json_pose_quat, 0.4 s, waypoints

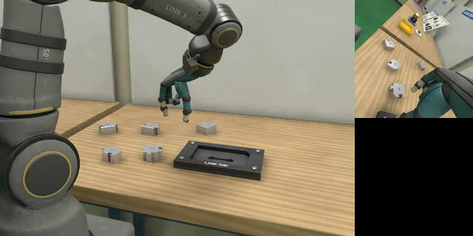R 364 -113 131, 0 0 -100, 41 91 0, 31, tips 13 8 105, 13 67 105, 5 37 62. Base. Camera -273 -325 341, 90 29 -31, 31 -95 0
{"arm": {"position": [0.364, -0.113, 0.131], "rotation": [0.001, 0.212, 0.977, -0.002], "gripper": 0.031, "thumb": [0.013, 0.008, 0.105], "index": [0.013, 0.067, 0.105], "middle": [0.005, 0.037, 0.062]}, "base": [0.000, 0.000, 0.000]}

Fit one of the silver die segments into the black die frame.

{"arm": {"position": [0.392, -0.051, 0.057], "rotation": [0.001, -0.090, 0.996, -0.002], "gripper": 0.038, "thumb": [0.013, 0.005, 0.104], "index": [0.013, 0.074, 0.105], "middle": [0.005, 0.037, 0.061]}}
